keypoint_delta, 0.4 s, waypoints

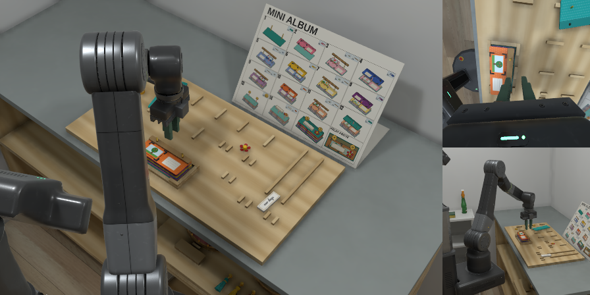R -131 1035 1010, -2 100 1, 47 0 88, 22. Camera 1145, 0 74 68, 100 0 0

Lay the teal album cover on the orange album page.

R485510607542500461462499538
